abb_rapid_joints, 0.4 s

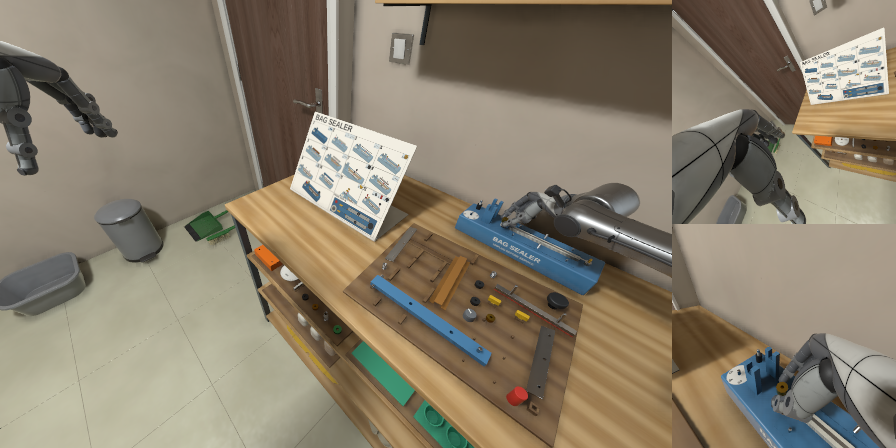R joints 46 72 -53 87 68 -33 63, 760 -455 82, 21 47 -86, 93 -36 3, 8, tips 16 33 134, 17 69 136, 7 46 77, -11 44 70. L joints 53 112 -18 131 102 -76 48, 473 399 414, 0 0 -100, -100 0 0, 104, tips 9 10 133, 25 -112 135, 6 -113 135, -11 -113 131. Torso joints 660. Base. Camera 139 5 569, 76 5 -65, 6 -100 0
T_ROB_R: MoveAbsJ [45.5,71.8,-53.2,87.0,67.7,-33.0,62.8], vmax, fine, tool0;
T_ROB_R: g_MoveTo 8.5;
T_ROB_R: Set_thumb [15.6,32.6,134.0];
T_ROB_R: Set_index [16.8,69.0,135.7];
T_ROB_R: Set_middle [7.0,45.6,76.8];
T_ROB_R: Set_ring [-10.7,44.1,70.1];
T_ROB_L: MoveAbsJ [53.4,112.0,-18.4,130.9,102.2,-76.0,48.2], vmax, fine, tool0;
T_ROB_L: g_MoveTo 103.7;
T_ROB_L: Set_thumb [8.8,10.0,133.1];
T_ROB_L: Set_index [24.9,-112.4,134.9];
T_ROB_L: Set_middle [6.5,-112.6,135.3];
T_ROB_L: Set_ring [-11.3,-113.3,131.3];
Set_torso [660.4];
Set_base [0.0,0.0,0.0];

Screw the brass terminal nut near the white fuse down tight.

T_ROB_R: MoveAbsJ [53.2,62.5,-43.1,59.3,110.8,-54.7,-5.3], vmax, fine, tool0;
T_ROB_R: Set_thumb [16.2,33.2,134.0];
T_ROB_R: Set_index [16.7,68.6,135.7];
T_ROB_R: Set_middle [6.9,46.5,79.4];
T_ROB_R: Set_ring [-10.8,44.1,70.3];
T_ROB_L: MoveAbsJ [53.3,112.0,-18.5,130.9,102.1,-75.8,48.2], vmax, fine, tool0;
Set_torso [661.2];
Set_base [0.0,-0.1,0.0];
